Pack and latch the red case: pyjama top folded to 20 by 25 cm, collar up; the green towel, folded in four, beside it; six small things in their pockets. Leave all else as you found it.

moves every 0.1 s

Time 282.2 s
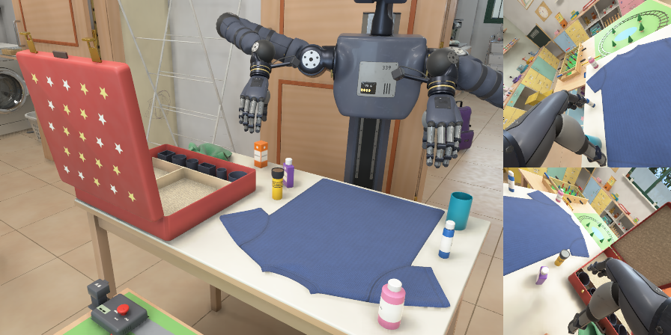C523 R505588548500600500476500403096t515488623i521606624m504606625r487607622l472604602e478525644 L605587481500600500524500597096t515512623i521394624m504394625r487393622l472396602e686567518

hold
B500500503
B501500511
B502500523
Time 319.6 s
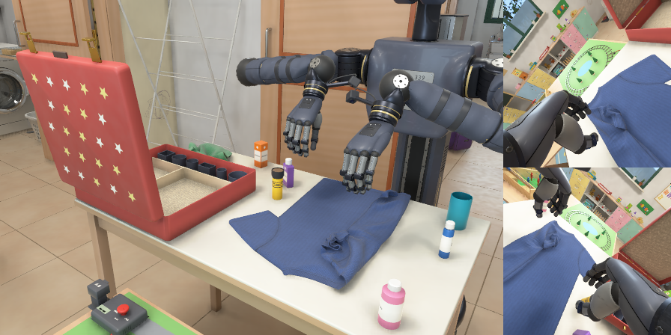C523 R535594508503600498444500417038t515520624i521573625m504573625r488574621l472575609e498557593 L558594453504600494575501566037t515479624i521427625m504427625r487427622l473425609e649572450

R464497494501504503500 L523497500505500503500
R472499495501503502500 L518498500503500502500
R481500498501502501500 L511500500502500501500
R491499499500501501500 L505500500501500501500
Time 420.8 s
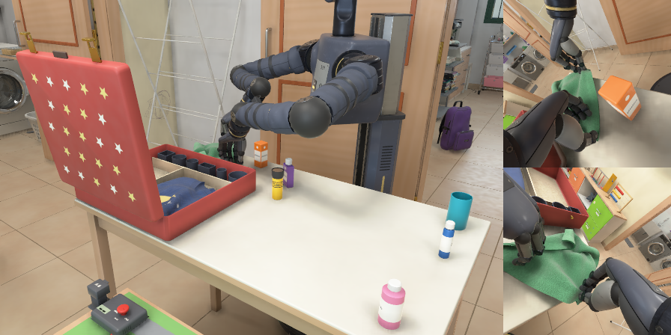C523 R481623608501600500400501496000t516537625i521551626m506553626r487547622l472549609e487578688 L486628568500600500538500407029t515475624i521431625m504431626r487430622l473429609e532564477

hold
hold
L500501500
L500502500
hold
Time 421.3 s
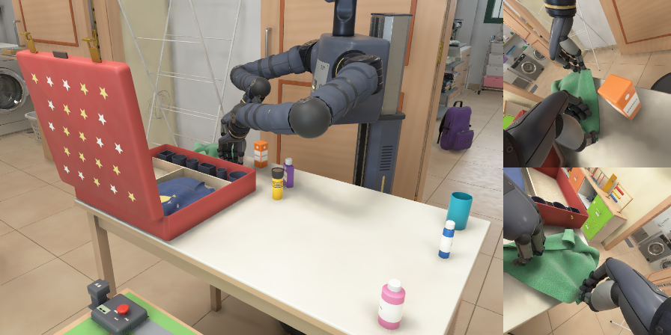C523 R481623608501600500400501496000t516537625i521551626m506553626r487547622l472549609e487578688 L486629568500600500538500407029t515475624i521431625m504431625r488431622l473429609e532564477

L500501500
L500502500
hold
L500502500
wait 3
L500502500t500495500i500505500m500505500r500505500l500505500
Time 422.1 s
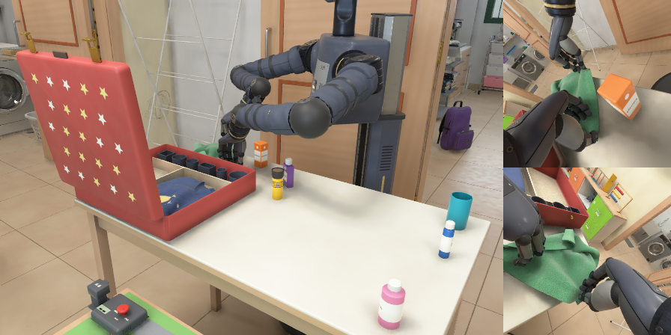C523 R481623608501600500400501496000t516537625i521551626m506553626r487547622l472549609e487578688 L486629568500600500538500407029t515475624i521432625m504431625r488431622l473429609e532564477

L500503500
Lt500495500i500505500m500505500r500505500l500505500
Lt500495500i500505500m500505500r500505500l500505500
Li500505500m500505500r500505500l500505500
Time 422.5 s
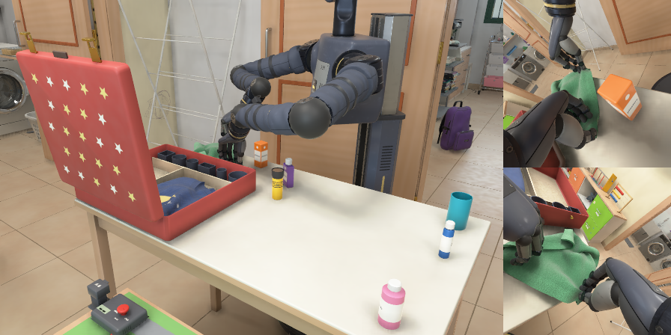C523 R481623608501600500400501496000t516537625i521551626m506553626r487547622l472549609e487578688 L486629568499600500538501407017t515470624i521437626m504438625r487437622l473436609e532564477

Lt500496500i500505500m500505500r500505500l500505500
Lt500495500i500506500m500505500r500505500l500505500
Lt500495500i500506500m500505500r500505500l500505500
Lt500495500i500506500m500505500r500505500l500506500
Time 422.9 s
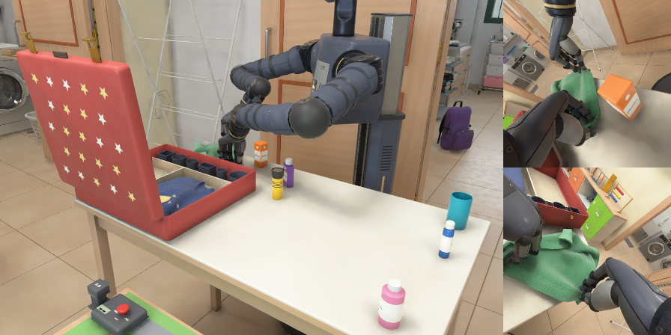C523 R481623608501600500400501496000t516537625i521551626m506553626r487547622l472549609e487578688 L486629568499600501538501407007t515465625i521443626m504443626r487443622l473442609e532564477

Lt500495500i500507500m500505500r500506500l500506500
Lt500494499i500507499m500506499r500506500l500506500
Lt500493499i500508498m500506499r500506500l500506500
Lt500495499i499505498m500506499r500506499
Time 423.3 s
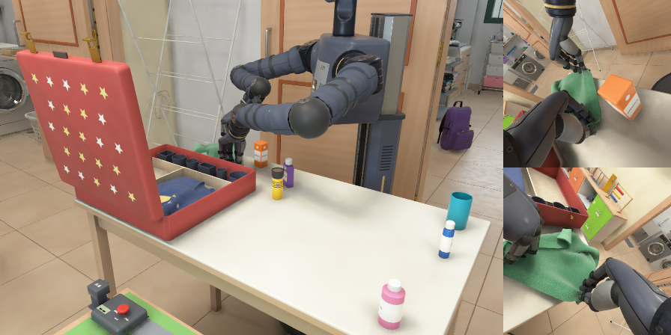C523 R481623608501600500400501496000t516537625i521551626m506553626r487547622l472549609e487578688 L486629568499600501538501407003t515464625i522447626m504446626r487449622l472449610e532564477

Lm500502499
Lt502480493i498512496m500506497
L500503499t504467485i498520492m501509495
L500503499t506458477i498525488m501512493
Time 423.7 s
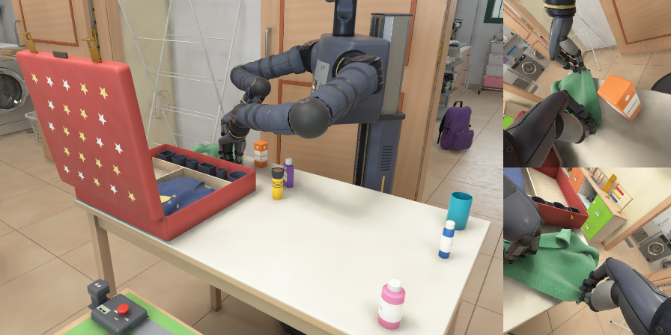C523 R481623608501600500400501496000t516537625i521551626m506553626r487547622l472549609e487578688 L486629568499600500538501407001t514463625i521448626m504447626r487453621l472451610e532564477

Li498525488
hold
L500503499
L500503500
Lt506459478m501513494
L499503501
hold
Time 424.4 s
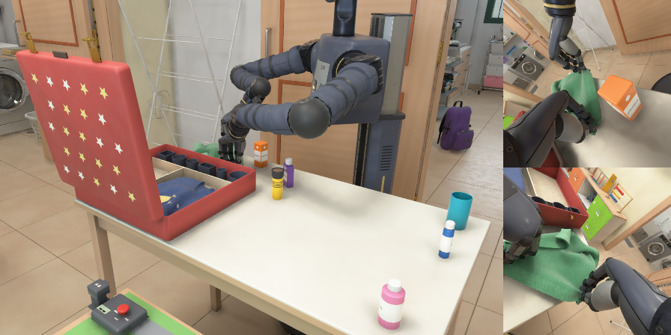C523 R481623608500600500400501496000t516537625i521551626m506553626r487547622l472549609e487578688 L486629568500600500538500407000t515462625i521448626m505447626r487453621l472451610e532564478

hold
L500503501
hold
hold
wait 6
